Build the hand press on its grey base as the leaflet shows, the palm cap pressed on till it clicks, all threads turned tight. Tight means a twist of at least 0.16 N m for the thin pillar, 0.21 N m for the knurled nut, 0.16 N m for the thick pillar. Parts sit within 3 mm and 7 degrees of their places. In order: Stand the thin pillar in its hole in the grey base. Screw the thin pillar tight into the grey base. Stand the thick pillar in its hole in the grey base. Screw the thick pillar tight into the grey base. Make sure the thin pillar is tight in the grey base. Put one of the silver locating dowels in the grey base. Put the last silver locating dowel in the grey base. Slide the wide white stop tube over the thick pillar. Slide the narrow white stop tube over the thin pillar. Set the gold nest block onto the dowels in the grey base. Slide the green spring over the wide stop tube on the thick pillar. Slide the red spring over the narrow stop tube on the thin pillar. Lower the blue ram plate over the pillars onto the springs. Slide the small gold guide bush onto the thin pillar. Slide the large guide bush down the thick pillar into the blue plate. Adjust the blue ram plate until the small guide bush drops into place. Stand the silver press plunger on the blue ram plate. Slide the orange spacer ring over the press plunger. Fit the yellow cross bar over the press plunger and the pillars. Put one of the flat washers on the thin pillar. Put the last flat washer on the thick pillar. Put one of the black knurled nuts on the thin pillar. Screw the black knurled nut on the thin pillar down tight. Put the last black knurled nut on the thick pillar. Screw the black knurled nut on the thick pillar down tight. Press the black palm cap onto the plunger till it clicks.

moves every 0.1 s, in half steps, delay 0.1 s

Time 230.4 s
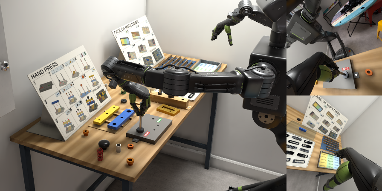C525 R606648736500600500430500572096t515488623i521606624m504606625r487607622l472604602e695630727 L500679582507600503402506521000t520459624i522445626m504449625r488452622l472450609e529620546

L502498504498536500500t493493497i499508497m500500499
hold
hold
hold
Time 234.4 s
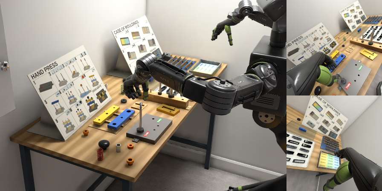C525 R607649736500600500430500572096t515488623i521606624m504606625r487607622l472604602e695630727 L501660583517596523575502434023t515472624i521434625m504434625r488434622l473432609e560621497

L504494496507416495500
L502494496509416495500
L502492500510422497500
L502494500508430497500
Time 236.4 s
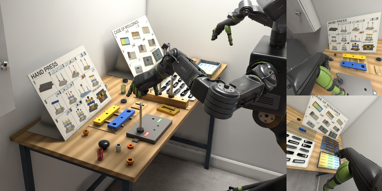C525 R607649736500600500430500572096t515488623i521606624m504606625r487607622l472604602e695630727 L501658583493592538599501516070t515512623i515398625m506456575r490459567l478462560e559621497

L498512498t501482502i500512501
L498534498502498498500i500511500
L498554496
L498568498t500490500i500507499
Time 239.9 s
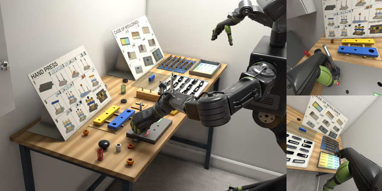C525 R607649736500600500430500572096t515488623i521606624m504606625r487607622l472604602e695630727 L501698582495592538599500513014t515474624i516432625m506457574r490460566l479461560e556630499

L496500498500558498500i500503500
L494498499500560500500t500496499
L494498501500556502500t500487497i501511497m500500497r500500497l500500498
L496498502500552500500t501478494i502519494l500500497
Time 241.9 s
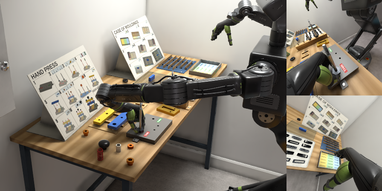C525 R606649736500600500430500572096t515488623i521606624m504606625r487607622l472604602e695630727 L500699583530592475435500424013t516473624i515435625m507455563r490458556l478458551e529636544

L507496505498542500500
L511496507498566500500e489492562
L513498507498592500500e492484569
L513496505498606500500e496478557
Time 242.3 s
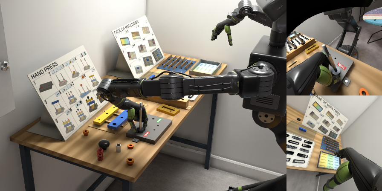C525 R606649736500600500430500572096t515488623i521606624m504606625r487607622l472604602e695630727 L500699583515592464408500461013t516473624i515435624m507455563r490458556l478458551e527634555

L514496502498610500500e498474534
L514496500498610500500e498470518
L514496498496608500500e500466504
L514496496496608500500e503466488
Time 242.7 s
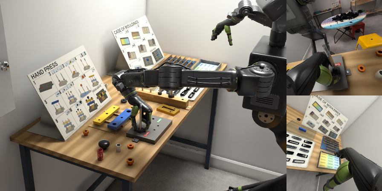C525 R606649736500600500430500572096t515488623i521606624m504606625r487607622l472604602e695630727 L501699583485592464408500538013t516473624i515435625m507455563r490458556l478458551e527628559

L511496495498602500500e502468482
L508496497498564500500
L506496499498524500500t499476492r500499499
hold
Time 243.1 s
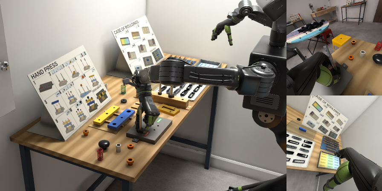C525 R606649736500600500430500572096t515488623i521606624m504606625r487607622l472604602e695630727 L501699583470592475436500577013t516473624i515435625m507455563r490457556l478458551e528624556

hold
hold
hold
L502490500500490502500t499488497i502510498
L502484502500472502500t500499500i500500501
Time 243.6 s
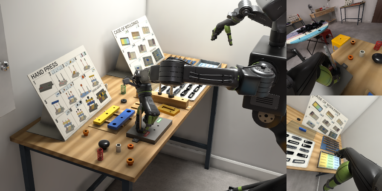C525 R606649736500600500430500572096t515488623i521606624m504606625r487607622l472604602e695630727 L501699583470592475435500576013t516473624i515435625m507455563r490457556l478458551e528624556

L498480502500438502500t501502500i500498500
L496480502500408502500t501504500i499496500
L492490501500394500500t501507500i500494499m500501503r500501502l500501501e498528516
L492498499502392500500t499506500i500495500m500501506r500504503l500500503e496528504
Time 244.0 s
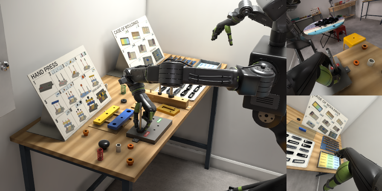C525 R607649737500600500430500572096t515488623i521606624m504606625r487607622l472604602e695630727 L501696584486592463406499534017t516475624i515431625m507455563r490457556l478458551e527628559

L491498495502392500500t499503500m500500507r500501505l500501504e502526486
L491498493502392500500m500500506r500501504e502522462
L493498491502392500500i500499500m500500505r500498505l501502505e505514437
L493498491502392500500m500500504r500501505e510504414
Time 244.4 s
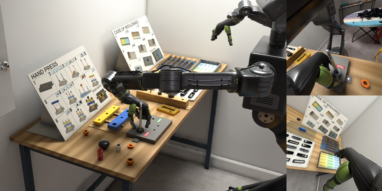C525 R606649736500600500430500572096t515488623i521606624m504606625r487607622l472604602e695630727 L500696584517592465410500456023t515480624i515428625m507456571r490459561l478459555e528633552

L495500489502390500500r500501504e521498389
L497500488500390500500l500500502e534494373
L499498488500390502500r500500501e551490363
Re500498498 L501498490502392502500e565488368
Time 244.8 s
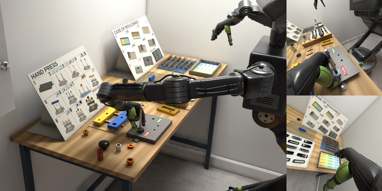C525 R606649736500600500430500572096t515488623i521606624m504606625r487607622l472604602e695630727 L500696583537592487470499405023t515480624i515427625m507456574r490460565l478461559e534631527

L503496490502392502500e576488376
L505498489502392500500l501500500e584488390
L507498491502404502500
L507500495500418502500
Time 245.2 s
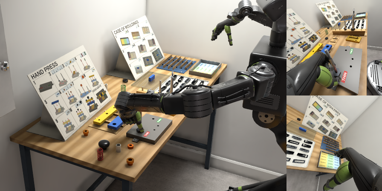C525 R606649736500600500430500572096t515488623i521606624m504606625r487607622l472604602e695630727 L500696582535592518547499412023t515480624i515427625m507456574r490460566l479461560e550629505

L508498497500432502500
L506498499502442500500
L506498499502446500500
L504498500500448500500
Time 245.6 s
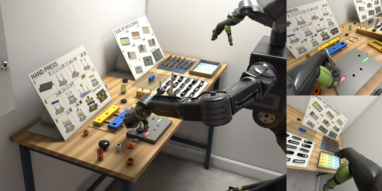C525 R607649736500600500430500572096t515488623i521606624m504606625r487607622l472604602e695630727 L501696582522592532583500444023t515480624i515427625m507456574r490460566l479461560e558629497

L504498500500450500500
L504500498500450500500
L504500498500446500500
L502500500500440500500
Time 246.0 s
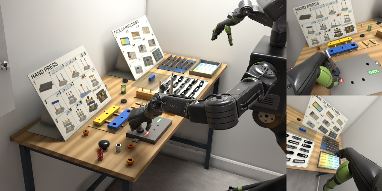C525 R607649736500600500430500572096t515488623i521606624m504606625r487607622l472604602e695630727 L502695582509592538597500478023t515480624i515427625m507456574r490460566l479461560e561630496

Re500500502 L502508502500428500500e470506524
L504516502500422502500
L502514502502446502500
L498504502500478502500
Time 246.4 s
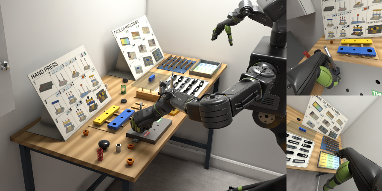C525 R607649736500600500430500572096t515488623i521606624m504606625r487607622l472604602e695630727 L502698582489592538596501527023t515480624i515427625m507456574r490460566l479461560e553631501

hold
hold
hold
hold
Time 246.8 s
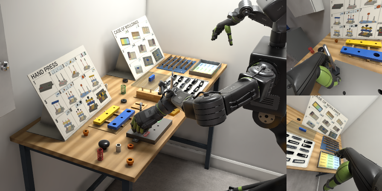C525 R606649736500600500430500572096t515488623i521606624m504606625r487607622l472604602e695630727 L501698582487592537595501531023t515480624i515427625m507456574r490460566l479461560e553631502

hold
L500500498
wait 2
L500500500
hold
Lt500495500i500504500
L500498498502502498500
hold
L498498498502504498500t500496500i500504500
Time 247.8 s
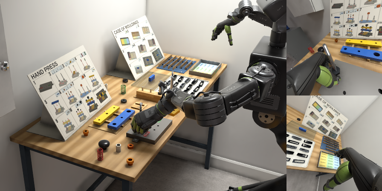C525 R607649736500600500430500572096t515488623i521606624m504606625r487607622l472604602e695630727 L502698582488592537595500531018t515476624i515430625m507456574r490460566l479461560e553631502

L498500500500508500500t500496500i500504500
L498500500500514500500i500504500
L498500498500530500500t499500500i500499500
L498500498500554498500t500493498i501507498r500500499l500500499
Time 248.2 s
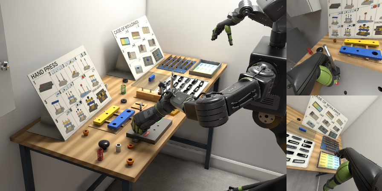C525 R607649736500600500430500572096t515488623i521606624m504606625r487607622l472604602e695630727 L501698582492592538597499523014t516473624i515432625m507456574r490460566l479461560e556632499

L496500498500566500500t500485495i502516495m500500497r500500497l500500497
L494498499502564500500t501478493i503523493
L494498501502558500500t501480494m500500497r500500497
L496498500500552502500m500500497r500500497l501499498
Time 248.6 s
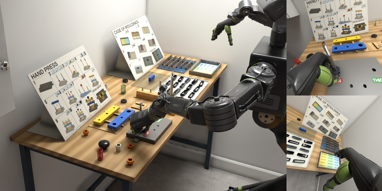C525 R607649736500600500430500572096t515488623i521606624m504606625r487607622l472604602e695630727 L501698582510592538598499478012t515471624i515433625m507456571r490460563l479461557e560632496

L496498502500550502500m500500497l501499498
L496498502500550500500m500500497r500500497l501499498e483492514
L496498502500552500500m500500497r500500497l500500498
L496498502500556500500
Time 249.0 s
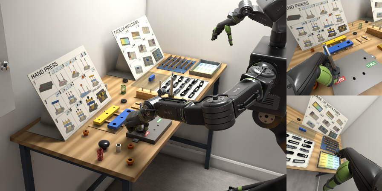C525 R607648736500600500430500572096t515488623i521606624m504606625r487607622l472604602e695629727 L500699582522592532583499445012t515471624i515433625m507456568r490460560l479460555e556631499

L496498502502566502500t502479493m500500497r500499497l500500498
L497498506502580502500
L497498508502592502500m500500497l500499498
L497496510502602502500
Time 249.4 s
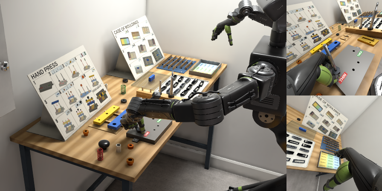C525 R607649736500600500430500572096t515488623i521606624m504606625r487607622l472604602e695629727 L500699582535592517545500411012t515471624i515434625m507456564r490459557l479459552e546633509

L499496512500608502500m500499499r499499499
L501496512500610502500e428514629
L505498511500610500500e443508635
L507496511498612500500e457504638
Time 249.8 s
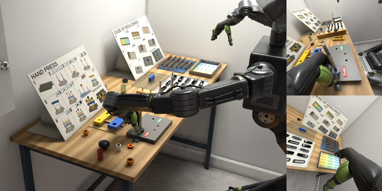C525 R606649736500600500430500572096t515488623i521606624m504606625r487607622l472604602e695629727 L500699583537592489469501405012t516472624i515434625m507455563r490458556l478459551e532636534

Re498506502 L509496509498612502500e470498626
L511498507498610502500e484490603
L513496505498610502500e491490576
L512496503498610502500e496484549
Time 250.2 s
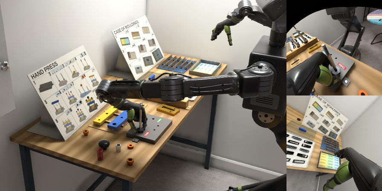C525 R606649736500600500430500572096t515488623i521606624m504606625r487607622l472604602e695630727 L500699583517592466410501457013t516473624i515435625m507455563r490458556l478459551e527635556

L512496501498612502500e497474529
L512496499498612502500e499466510
L512496497498610502500e501462494
L509496495498610502500e502464482
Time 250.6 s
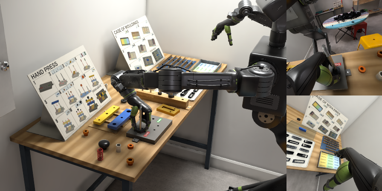C525 R606649736500600500430500572096t515488623i521606624m504606625r487607622l472604602e695630727 L501699583487593465407500536013t516473624i515435625m507455563r490458556l478459551e527629558

L509496495498590502500e502474480
L506496497498548502500e502484486
Lt499477492r500499500
hold
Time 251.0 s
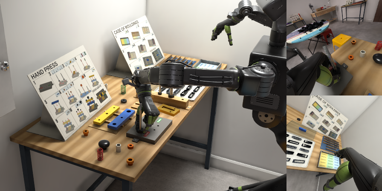C525 R606649736500600500430500572096t515488623i521606624m504606625r487607622l472604602e695630727 L501699583471592475436500577013t517473624i515435625m507455563r490458556l478459551e527625555

hold
L502488500500488502500t500488497i502511497
L502482500500472502500t500499500i500501500
L500478502500438502500t501502500i500498500r500501500e500496518
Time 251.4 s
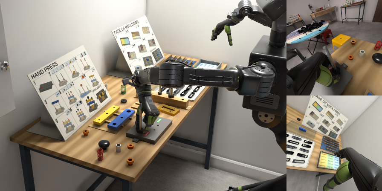C525 R606649736500600500430500572096t515488623i521606624m504606625r487607622l472604602e695630727 L501699583472592474432500573013t515473624i515435625m507455563r490457556l478459551e527626555

L496478502500406502500t502504500i500496500e499500526
L490486501500392502500t501506500i500493500m500500502r500501502l500501501e498518518
L490498499500390500500t500505500m500501505e498534502
L489502495502390500500t499503500m499500506r500501506l500502505e498532484
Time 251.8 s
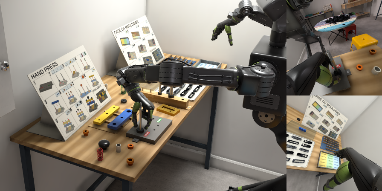C525 R607649737500600500430500572096t515488623i521606624m504606625r487607622l472604602e695630727 L501695584494592461401500514021t516478624i515429625m507455564r490459557l478459552e527629559

L489500493502390500500m499500506r500501504e501522460
L491498491502390500500i500499500m499500505
L495498491502388500500m500501504r500500502l501500502
L495498489502388500500m500501503r500500502l501500502
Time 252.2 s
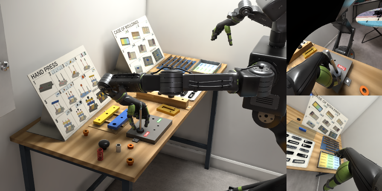C525 R606649736500600500430500572096t515488623i521606624m504606625r487607622l472604602e695630727 L500695583525592469422500437023t516480624i515427625m506456571r490460562l478461556e528633546

L496500486500388500500m500500502r500500502e537492369
L498500486500388500500r500500502l500500502e553488363
Re500498498 L501498488502388502500m500500501r500500502e569486365
L503498490502390502500r500500502e580486376
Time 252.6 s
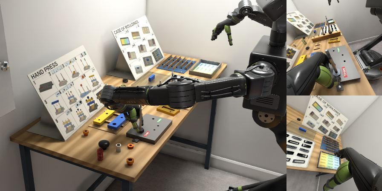C525 R606649736500600500430500572096t515488623i521606624m504606625r487607622l472604602e695630727 L500696582540592497494499400024t516480624i515426625m506456574r490460564l479461559e539631519

L507498489500392502500
L507498491500404502500
L507498495502420502500
L506498499502432502500
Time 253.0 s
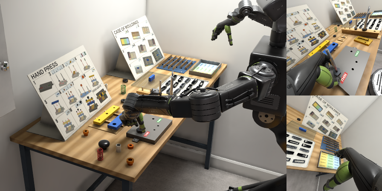C525 R607648736500600500430500572096t515488623i521606624m504606625r487607622l472604602e695630727 L500695581530592524563499423023t516480624i515426625m506457574r490460566l478461559e554629501

L506498499500442500500
L506498499500448500500
L506500499500448500500
L506500499500448500500
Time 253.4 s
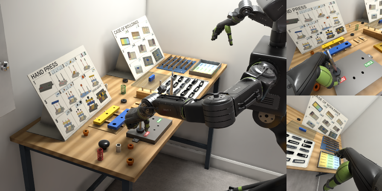C525 R607649736500600500430500572096t515488623i521606624m504606625r487607622l472604602e695630727 L501695582517592534589500455023t516480624i515426625m506457574r490460566l478461559e560630496

L504498500500448500500
L504498500500442500500
L504502500500434500500
Re500500502 L504508500500420502500e461508531
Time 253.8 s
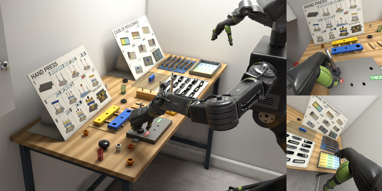C525 R607648736500600500430500572096t515488623i521606624m504606625r487607622l472604602e695630727 L502695582503592538600500494023t516480624i515426625m506457574r490460566l478461559e559631497

L504516502500414502500
L502514504502440502500
L498504502500476502500
hold
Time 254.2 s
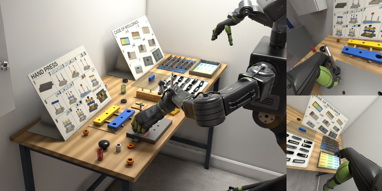C525 R606649736500600500430500572096t515488623i521606624m504606625r487607622l472604602e695630727 L502698582483592536591501541023t516480624i515426625m506457574r490460566l478461559e551632504

hold
hold
hold
L500502500500500498500t499495500i500504500
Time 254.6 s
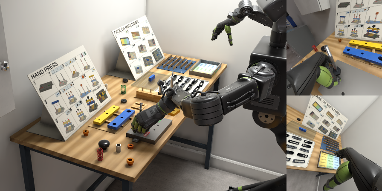C525 R607649736500600500430500572096t515488623i521606624m504606625r487607622l472604602e695630727 L502698582483592535591501542023t516480624i515426625m506457574r490460566l478461559e551632504

L500504502500502498500
L500502500500504498500i500504500
L500500498500506498500t500496500i500504500
L498498498502512500500t500496500i500504500
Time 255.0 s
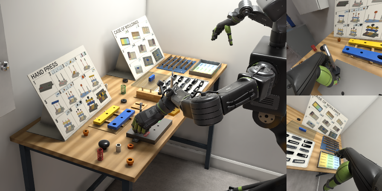C525 R606649736500600500430500572096t515488623i521606624m504606625r487607622l472604602e695630727 L502698582485592536592500539016t515475624i515430625m506457574r490460566l478461559e551632504

L498498498502524500500t500496500i500504500
L496500498500550500500t500496500i500499500
L494500499500572500500t500497499i500504499
L494498499500574500500t501489497i502513497m500500498r500500498l501500499
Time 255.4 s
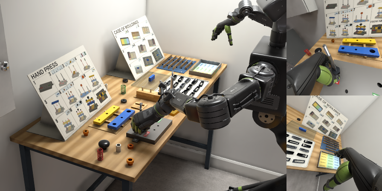C525 R607649736500600500430500572096t515488623i521606624m504606625r487607622l472604602e695630727 L501698582499592539600499506013t516472625i515431625m506457574r490460566l478461559e558632498

L494498499500566500500t501481494i503522494m500500497r500500497l501500497
L494498501502560500500t501479493i504524492m500500497
L494496501502554500500t501479493i503523492m500500497r500500497
L496496500502552502500m500500497r500500497l501499498
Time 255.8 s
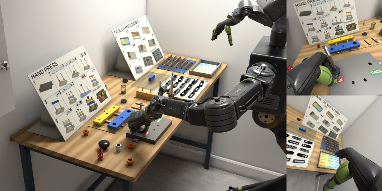C525 R606649736500600500430500572096t515488623i521606624m504606625r487607622l472604602e695630727 L501699582516592536593499463011t515471624i516433625m506456571r490460563l479461556e559632496

L496498502500552502500m500500497l501499498e479492512
Re500500502 L494498503500552500500m500500497r500500497l500500498
L494498503500558500500m500500497l500500498
L494498503502570502500t501478493m500500497r500499497l500500498
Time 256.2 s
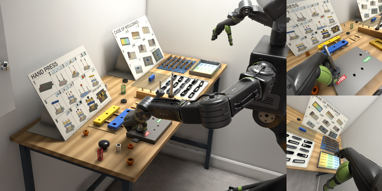C525 R607649736500600500430500572096t515488623i521606624m504606625r487607622l472604602e695630727 L500699582528592527572499430011t516471624i515434625m506456567r490460559l479460554e554632501

L495496507502584502500
L495496509502600500500m500500497l500499498
L497496510500608500500
L499496512500612502500m500499498r499499499
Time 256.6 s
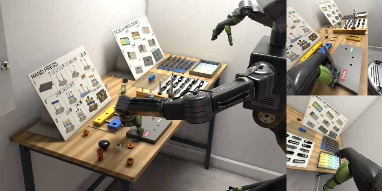C525 R606648736500600500430500572096t515488623i521606624m504606625r487607622l472604602e695630727 L500699582539592504511500401011t516471624i515434625m506456564r490459557l479459552e540635517

L501496512500608500500e436510630
L503496510500584500500e456502606
L505496507500556500500t499478492m500499500r500499499l500499499
L505496506500542500500
